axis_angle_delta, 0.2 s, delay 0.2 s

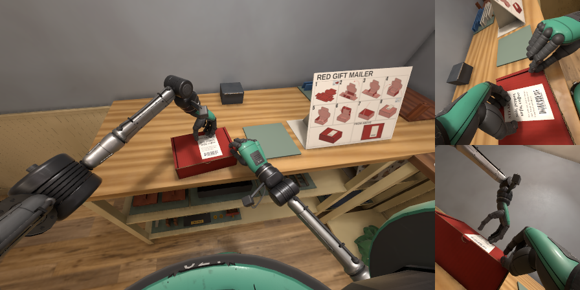R 448 -124 86, 75 32 -58, 53 24 81, 0, tips 16 38 124, 16 58 125, 6 44 74, -10 40 66, -22 39 59. L 523 -24 94, -11 21 -97, -48 85 24, 43, tips 15 -19 124, 22 -79 126, 4 -74 126, -13 -75 122, -28 -77 109. Base. Head -9 47. Camera 90 -13 531, 65 -10 -75, -15 -99 0

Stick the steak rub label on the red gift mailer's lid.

right position: 0.0 0.0 -0.8; rotation: -0.62 0.79 -0.04 0.7; gripper: 2.1; thumb: -0.1 -2.3 0.3; index: 0.0 0.0 0.0; middle: -0.1 0.0 0.0; ring: 0.0 0.0 0.0; little: 0.0 0.0 0.0
left position: -3.3 2.9 -0.7; rotation: 0.90 0.32 0.28 0.9; gripper: 4.2; thumb: 0.0 -0.1 0.0; index: -0.2 0.3 0.0; middle: 0.0 -0.1 0.0; ring: 0.0 0.0 0.0; little: 0.0 0.0 0.0
base: 0.0 0.0 0.0
